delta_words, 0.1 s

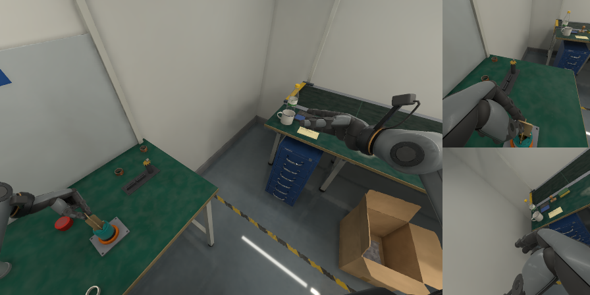R 237 288 402, -85 20 49, 53 34 78, 96, tips 17 -13 122, 29 106 123, 6 107 125, -18 107 121. L -439 555 261, 52 83 -22, -2 -24 -97, 0, tips 16 -40 123, 24 -51 125, 6 -45 63, -14 -43 56. Base. Head -10 45. Camera 726, 0 70 71, 100 0 0

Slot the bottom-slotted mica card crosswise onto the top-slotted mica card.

R right 0t500500500 L left 1 down 1 near 1 cw 1t504490497i499510496m500500500r500500500 B500500500
